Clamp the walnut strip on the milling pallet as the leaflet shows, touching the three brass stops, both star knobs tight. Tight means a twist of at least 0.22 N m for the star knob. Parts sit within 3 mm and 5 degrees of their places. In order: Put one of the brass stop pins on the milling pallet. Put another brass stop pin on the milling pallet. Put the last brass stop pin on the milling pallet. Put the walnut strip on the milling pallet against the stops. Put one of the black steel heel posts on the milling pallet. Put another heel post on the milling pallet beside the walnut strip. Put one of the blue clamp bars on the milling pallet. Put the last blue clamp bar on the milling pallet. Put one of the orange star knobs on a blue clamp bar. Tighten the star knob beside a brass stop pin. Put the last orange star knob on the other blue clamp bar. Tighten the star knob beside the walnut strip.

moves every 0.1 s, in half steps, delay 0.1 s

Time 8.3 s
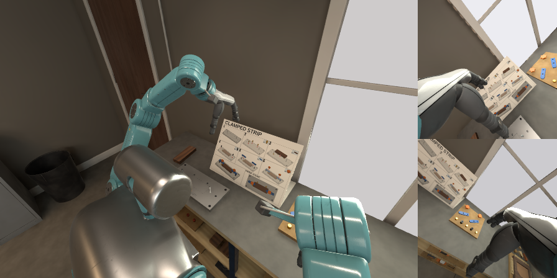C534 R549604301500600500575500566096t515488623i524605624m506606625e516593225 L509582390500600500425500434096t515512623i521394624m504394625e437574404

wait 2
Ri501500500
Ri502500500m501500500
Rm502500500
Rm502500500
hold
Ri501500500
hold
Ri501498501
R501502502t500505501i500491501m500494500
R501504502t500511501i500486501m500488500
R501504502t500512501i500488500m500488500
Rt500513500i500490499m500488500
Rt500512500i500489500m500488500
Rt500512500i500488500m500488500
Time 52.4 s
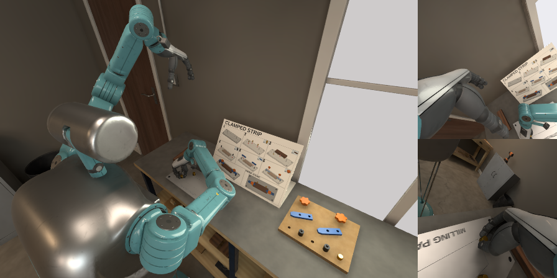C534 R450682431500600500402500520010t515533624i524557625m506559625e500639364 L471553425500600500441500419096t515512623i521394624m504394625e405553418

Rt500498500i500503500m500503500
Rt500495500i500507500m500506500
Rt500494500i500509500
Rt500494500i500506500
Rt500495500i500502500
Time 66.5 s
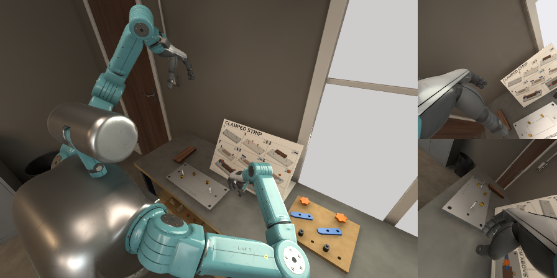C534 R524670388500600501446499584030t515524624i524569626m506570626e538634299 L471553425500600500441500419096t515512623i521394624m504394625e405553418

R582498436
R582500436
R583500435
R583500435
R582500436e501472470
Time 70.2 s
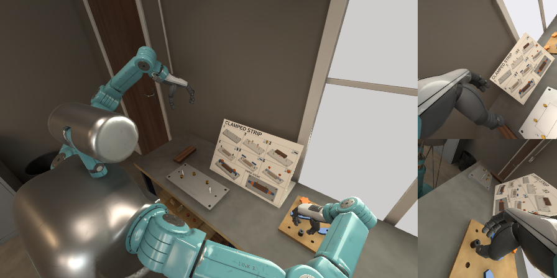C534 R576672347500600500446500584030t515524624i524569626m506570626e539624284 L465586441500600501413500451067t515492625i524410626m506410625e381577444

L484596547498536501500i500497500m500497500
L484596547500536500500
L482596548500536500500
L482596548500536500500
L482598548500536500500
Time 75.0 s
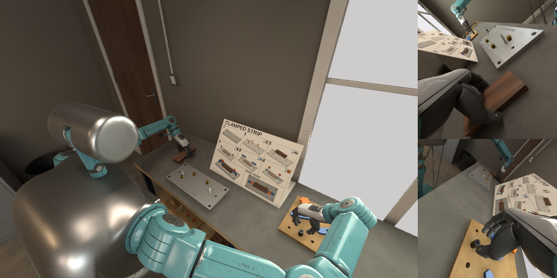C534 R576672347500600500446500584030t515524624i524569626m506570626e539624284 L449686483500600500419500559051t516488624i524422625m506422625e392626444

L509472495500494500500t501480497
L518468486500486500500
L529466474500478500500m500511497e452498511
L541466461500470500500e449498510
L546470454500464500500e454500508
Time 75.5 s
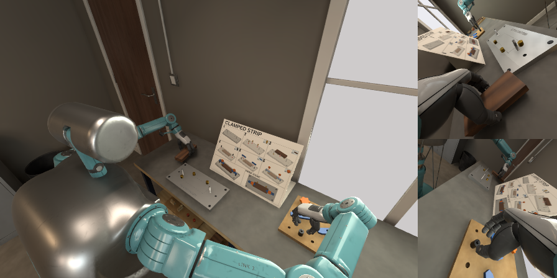C534 R576672347500600500446500584030t515524624i524569626m506570626e539624284 L455677479500600500411499546051t516488625i524422626m506423626e382625447

L546476449500462500500e464500505
L541476449499462498500
L538478447499462498500
L534482444499462498500
L530482444499462498500
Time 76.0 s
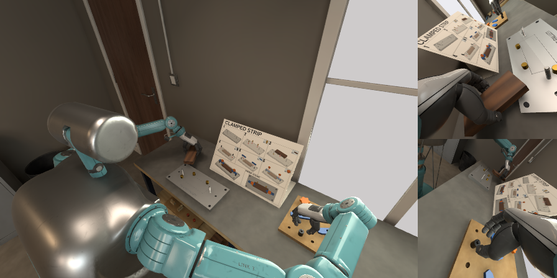C534 R576672347500600500446500584030t515524624i524569626m506570626e539624284 L465672465500600501401499513051t516488625i524423626m507423626e375625448

L527484443499460498500
L524486445499460498500
L520488443499462498500
L516488440497462499500
L513492437498462501500
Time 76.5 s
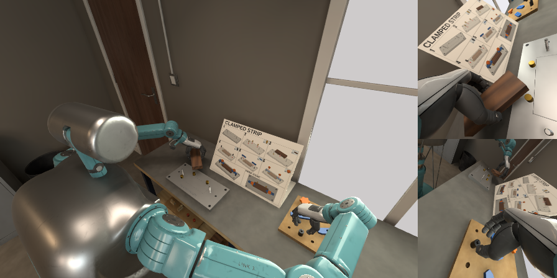C534 R576672347500600500446500584030t515524624i524569626m506570626e539624284 L471668450500600500402501478051t516488625i524423626m507423626e375624448

L508494437498462501500
L504496437500462500500
L501496436500462500500e535506493
L498500436500460500500
L496504435500460500500
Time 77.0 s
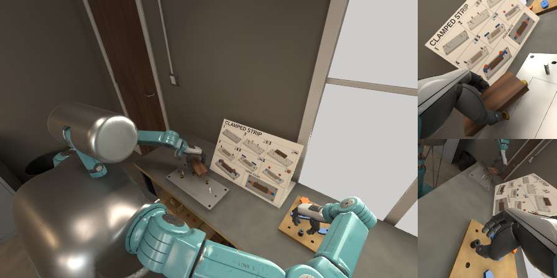C534 R576672347500600500446500584030t515524624i524569626m506570626e539624284 L472667433500600500416500446051t516488625i524423626m507423626e383626446

L491514435500464500500
L489524438500466500500
L491530451498474501500
L494530471498486501500
L497524490
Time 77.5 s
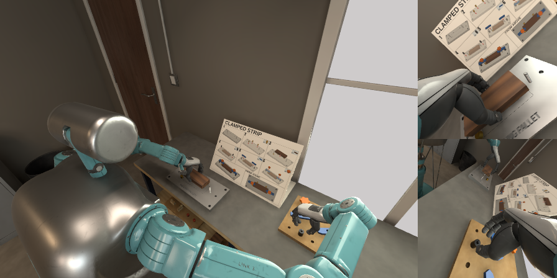C534 R576672347500600500446500584030t515524624i524569626m506570626e539624284 L470673420500600500432500427051t516488625i524423626m507423626e391632442

L499512498500498500500
hold
R500500500
L500500500
L500502500
L503514501e502500499
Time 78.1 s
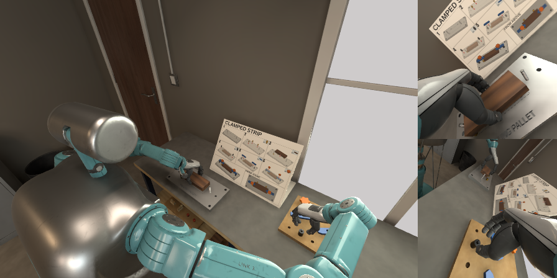C534 R576672348500600500446500584030t515524624i524569626m506570626e539624284 L470675419500600500433500426051t516488625i524423626m507423626e392635441

L504526503501502502500e501504497
L503526501e498508496
L502520499e498508496
L504512503e499504498
L505504506
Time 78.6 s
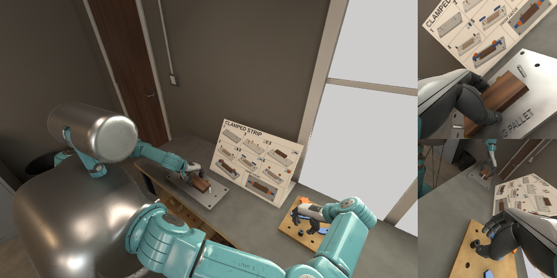C534 R576672348500600500446500584030t515524624i524569626m506570626e539624284 L471681420500600500433500426051t516488625i524423626m507423626e392636440

L499500507
L493498508
hold
L497500504
hold
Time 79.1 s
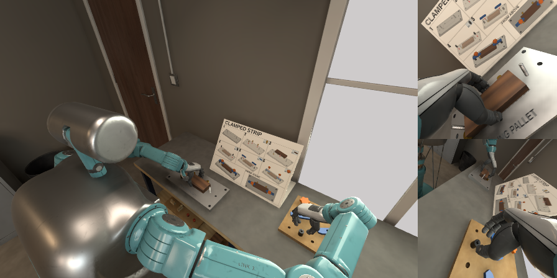C534 R576672347500600500446500584030t515524624i524569626m506570626e539624284 L471681421500600500432500426051t516488625i524423626m507423625e391636441

hold
Lt500484498i500508499m499508498
Lt500495500i500503500m500503500
Lt500501500i500499500m500499500
Lt500501500
Lt500501500i499498500m500498500
Lt499502500i500497500m500497500
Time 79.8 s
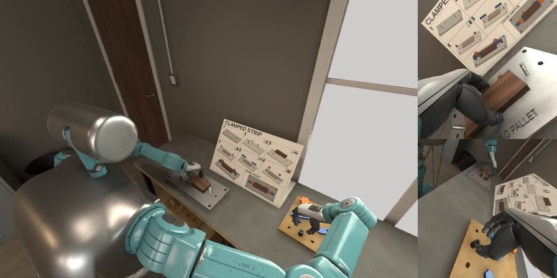C534 R576672348500600500446500584030t515524624i524569626m506570626e539624284 L470681421500600500432500426054t517491625i524421626m507422626e390636441

Lt499505500i500493500m500493500
Lt499507500i500491500m500491500
Lt499504500
Lt499500500
L500498500
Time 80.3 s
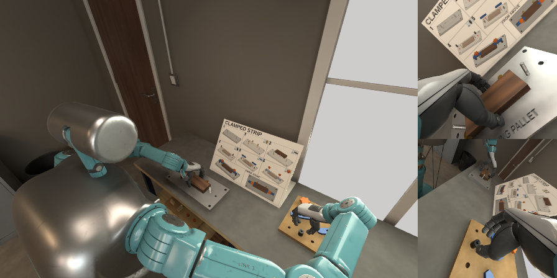C534 R576672348500600500446500584030t515524624i524569626m506570626e539624284 L470681421500600500433500426070t516497625i524412626m507412626e390636441

L500488500
L500474500
L496462506
L489454517500502500500
L469450541500506500500
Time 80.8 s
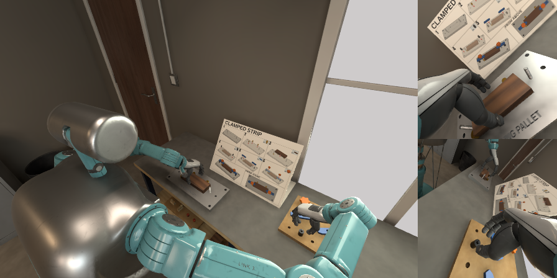C534 R576672347500600500446500584030t515524624i524569626m506570626e539624284 L469674423500600500432500427069t515495625i524412626m507412626e389633442

L451454563500508500500e426460531
L441458578500510500500
L439464583498512501500
L437468584498512501500
L437470587500512500500
